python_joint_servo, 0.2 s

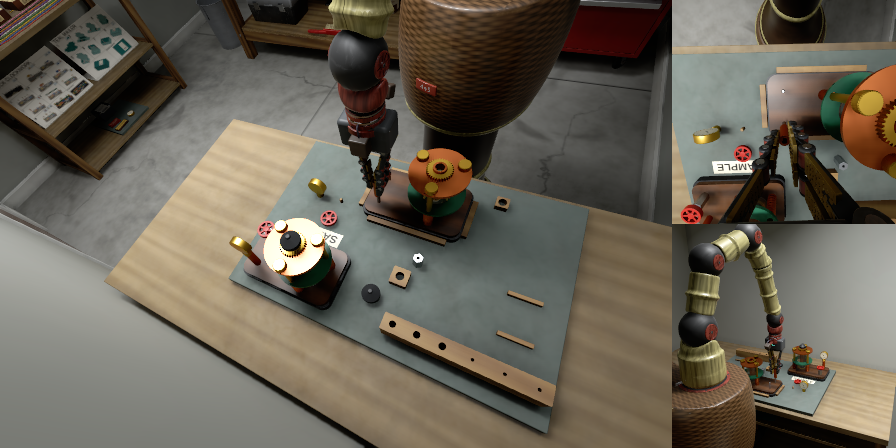R joints -13 17 45 98 2 19 -11, 487 106 119, 0 1 -100, -37 93 1, 13. Torso joints 401. Base. Camera 753 421 668, -22 -47 -85, -72 67 -19
arm.servo_j([-0.219, 0.304, 0.779, 1.714, 0.035, 0.336, -0.193])
arm.gripper.move(0.013)
torso.move(0.401)
base.move(0.000, 0.000, 0.000)

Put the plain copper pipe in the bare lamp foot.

arm.servo_j([-0.220, 0.340, 0.797, 1.694, 0.038, 0.299, -0.195])
arm.gripper.move(0.008)
